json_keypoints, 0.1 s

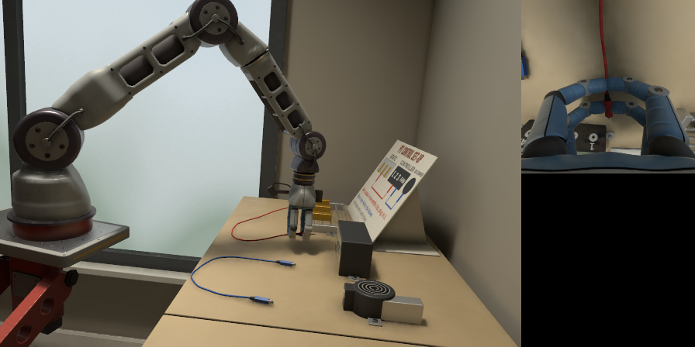R 618 -467 26, -1 2 -100, 94 33 -1, 0, tips 18 -7 129, 18 4 129, -18 10 127, -18 -10 128. Base. Camera -463 -705 403, 93 30 -19, 32 -95 6
{"arm": {"points": [620.1, -469.2, 146.2, 609.1, -470.2, 26.3, 627.9, -463.6, 26.2], "thumb": [17.6, -6.6, 129.2], "index": [18.4, 4.1, 129.3], "middle": [-18.4, 9.7, 127.2], "ring": [-18.4, -10.2, 128.2]}, "base": [0.0, 0.0, 0.000]}

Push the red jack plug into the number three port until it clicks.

{"arm": {"points": [615.3, -471.6, 146.1, 604.3, -472.0, 26.2, 623.2, -465.5, 26.1], "thumb": [18.0, 14.5, 111.4], "index": [18.4, -27.4, 99.4], "middle": [-18.4, -20.1, 104.2], "ring": [-18.4, 20.6, 102.5]}, "base": [0.0, 0.1, 0.000]}
